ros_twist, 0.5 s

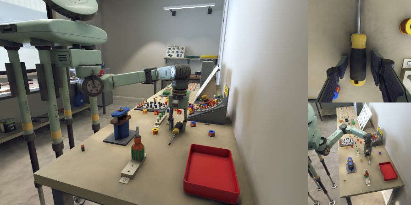R 690 38 24, 0 0 -100, -100 -7 0, 46. Base. Camera 872 -671 331, -38 89 -26, 92 39 1

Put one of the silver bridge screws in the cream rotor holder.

twist: {linear: {x: -0.014, y: -0.017, z: 0.090}, angular: {x: 0.00, y: 0.00, z: 0.00}}
gripper: {position: 0.020}
cmd_vel: {linear: {x: 0.000, y: 0.000}, angular: {z: 0.000}}
